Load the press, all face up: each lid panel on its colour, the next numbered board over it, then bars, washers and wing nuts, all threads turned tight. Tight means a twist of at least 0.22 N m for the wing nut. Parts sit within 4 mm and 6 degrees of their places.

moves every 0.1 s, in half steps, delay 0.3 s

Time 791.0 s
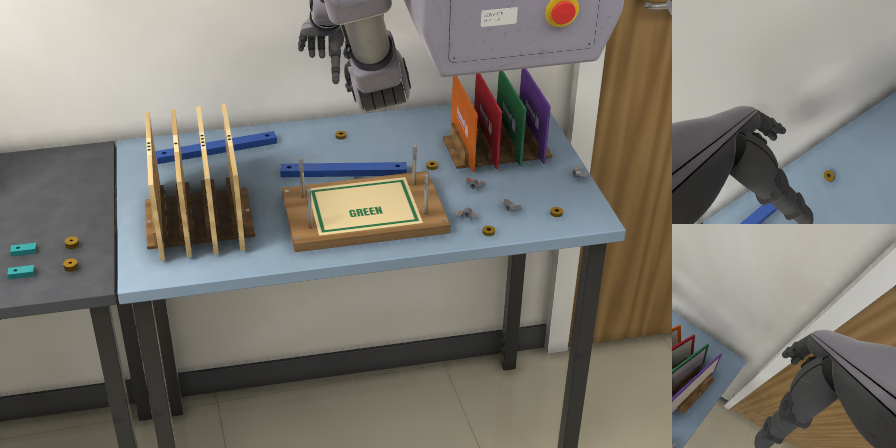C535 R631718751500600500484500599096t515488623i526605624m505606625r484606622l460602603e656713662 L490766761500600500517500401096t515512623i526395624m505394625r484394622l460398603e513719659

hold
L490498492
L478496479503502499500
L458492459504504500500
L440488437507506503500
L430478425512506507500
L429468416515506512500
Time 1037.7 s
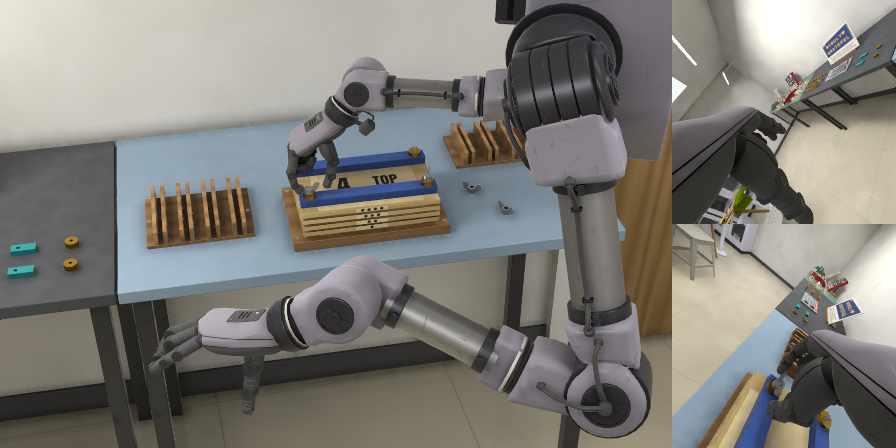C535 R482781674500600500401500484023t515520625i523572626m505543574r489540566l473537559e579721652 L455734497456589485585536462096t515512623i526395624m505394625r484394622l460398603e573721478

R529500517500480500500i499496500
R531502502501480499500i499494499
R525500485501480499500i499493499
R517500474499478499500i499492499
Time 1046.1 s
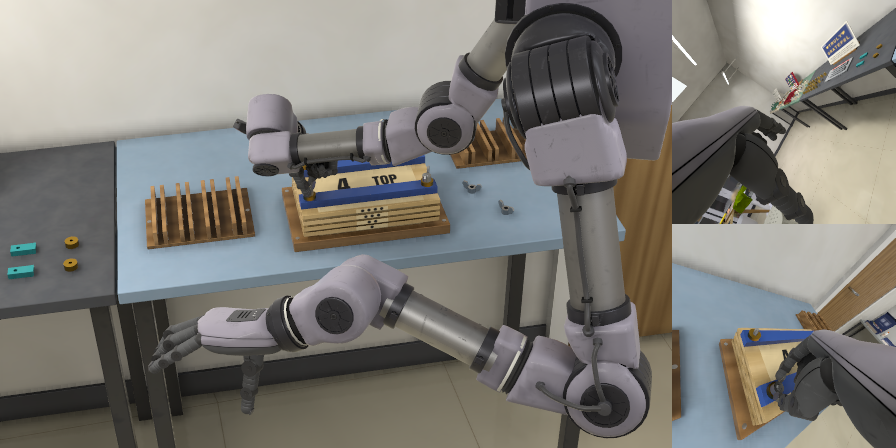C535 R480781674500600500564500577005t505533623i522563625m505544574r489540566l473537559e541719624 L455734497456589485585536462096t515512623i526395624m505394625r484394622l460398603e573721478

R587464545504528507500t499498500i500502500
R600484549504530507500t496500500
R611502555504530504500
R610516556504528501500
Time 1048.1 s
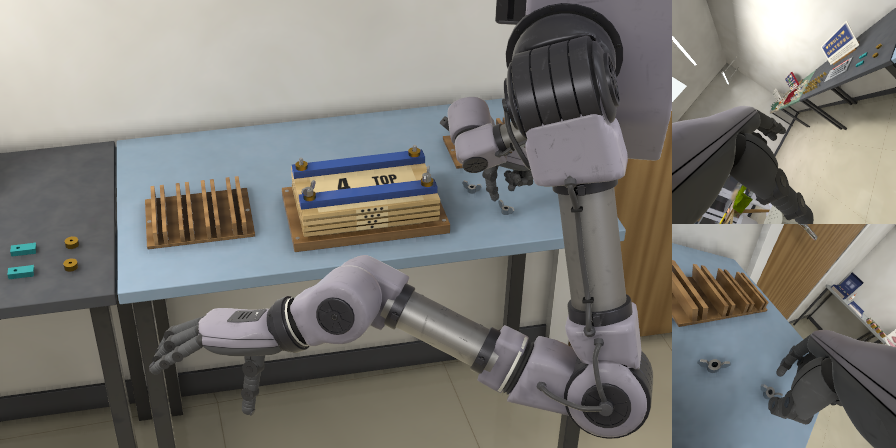C535 R575799690500600500586500551017t515524625i522569625m505544574r489540566l473537559e618713645 L455734497456589485585536462096t515512623i526395624m505394625r484394622l460398603e573721478

R500506500
R499514501
R499526501
R499532501
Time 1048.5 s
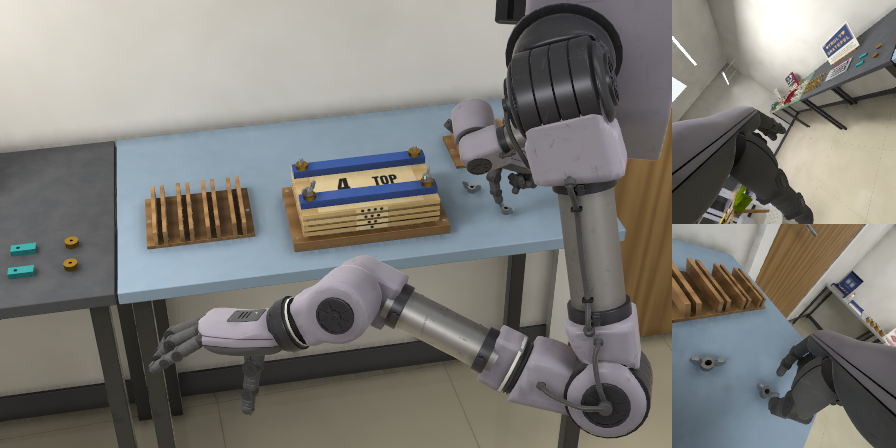C535 R576799689500600499586500551017t515524625i522569625m505544574r489540566l473537559e618713645 L455734497456589485585536462096t515512623i526395624m505394625r484394622l460398603e573721478

R500528500
R500520500t500503500i500499500
R500512500t500506500i500495500
Rt500506500
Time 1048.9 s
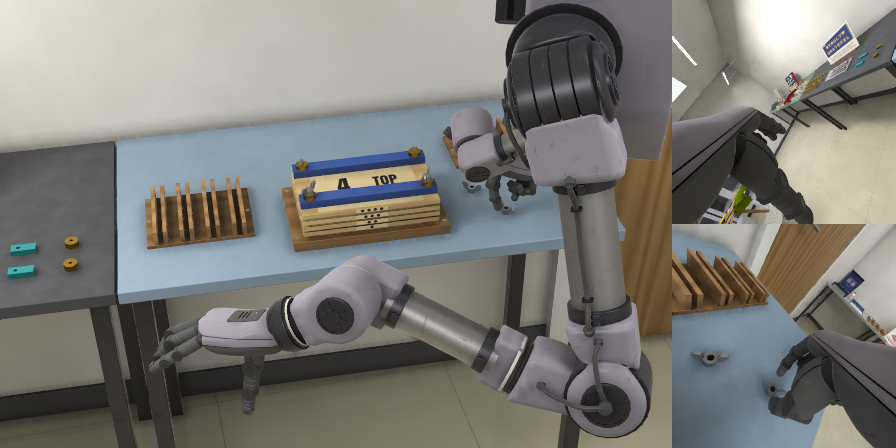C535 R575804690500600499586500551017t515524625i522569625m505544574r489540566l473537559e615715643 L455734497456589485585536462096t515512623i526395624m505394625r484394622l460398603e573721478

Rt500505500i500495500
R500500500t500505500i500495500
Rt500505500i500495500
Rt500505500i500495500
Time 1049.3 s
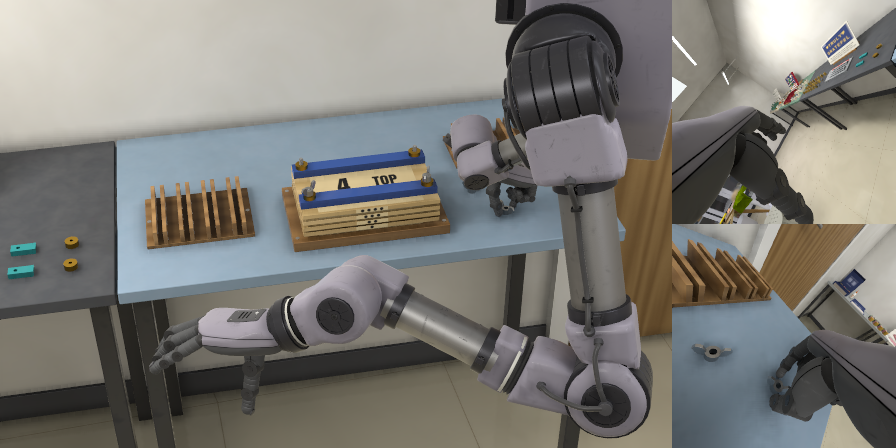C535 R575807690500600499586500551010t515529625i522565626m505544574r489540566l473537559e613716642 L455734497456589485585536462096t515512623i526395624m505394625r484394622l460398603e573721478

Rt500502499i500498499
Rt501506498i500494498m500500499r500500498l500500499
R500496500t501507497i499493497m500500497r500500497l500500497
R500490500t501508498
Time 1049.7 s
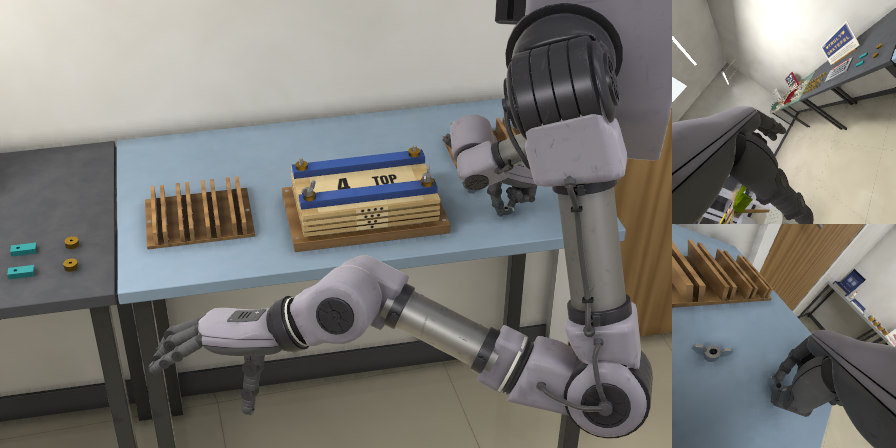C535 R575807690500600499586500551004t515533625i522561626m505544574r489540566l473537559e613716642 L455734497456589485585536462096t515512623i526395624m505394625r484394622l460398603e573721478

R501478501t501507498m500500497r500500497
R500470500m500500497r500500497l500500498
R501470499m500500497l500500498
R500478500m500500497r500500497l500500498
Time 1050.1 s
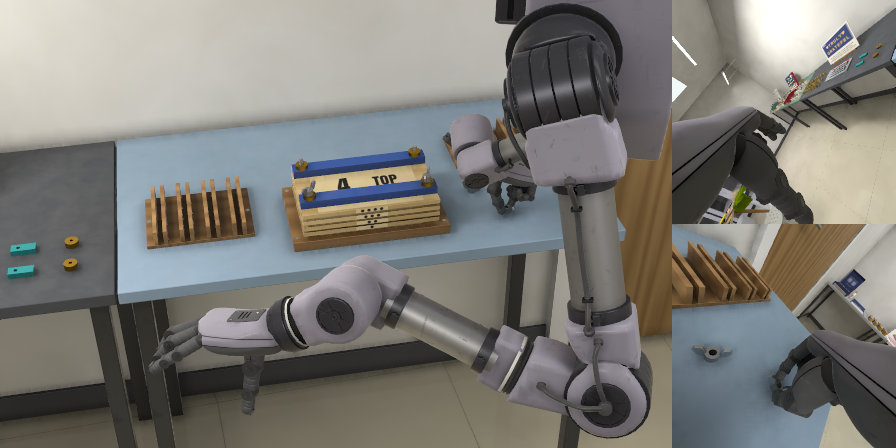C535 R575806690500600499586500551003t515534624i522560625m505544572r489540563l473537557e614716642 L455734497456589485585536462096t515512623i526395624m505394625r484394622l460398603e573721478

R500488500
Ri499493498m500500497r500501498l500501498
hold
hold
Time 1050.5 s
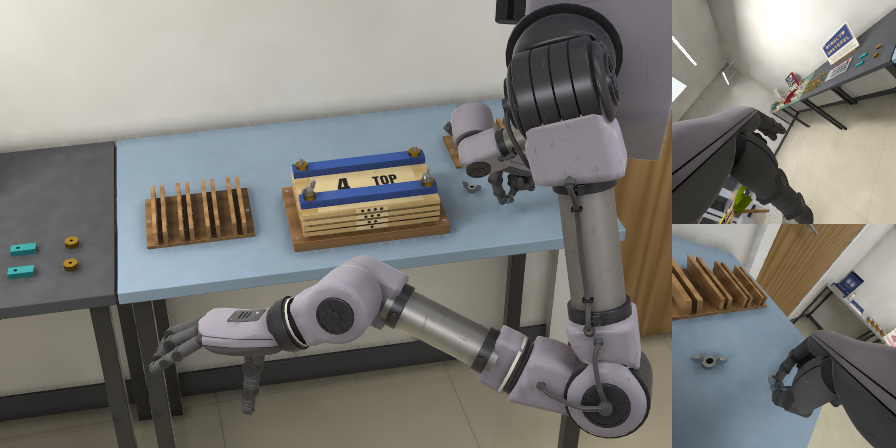C535 R575800690500600499586500551003t515534624i522560625m505544568r489540560l473537555e618713645 L455734497456589485585536462096t515512623i526395624m505394625r484394622l460398603e573721478

R500486500m500501499r500501499l500501499
R500470500
R500466503
R501470501
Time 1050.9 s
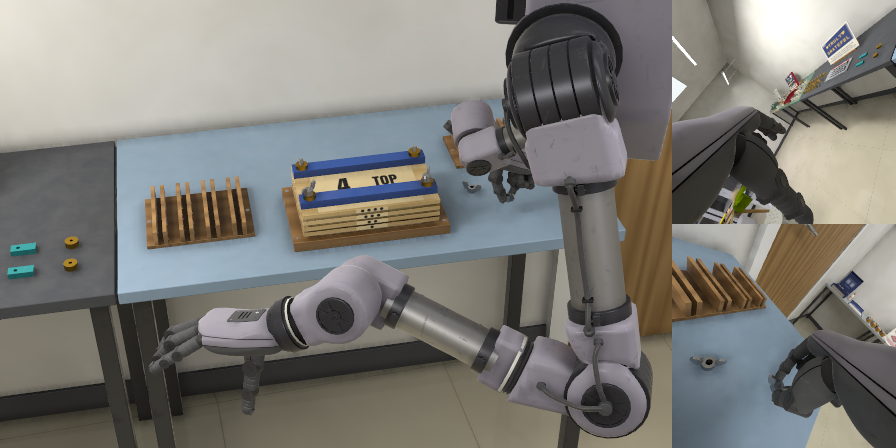C535 R575800689500600499586500551003t515534624i522560625m505544565r488541558l473538553e618713645 L455734497456589485585536462096t515512623i526395624m505394625r484394622l460398603e573721478

R499480499
R500492500
hold
hold
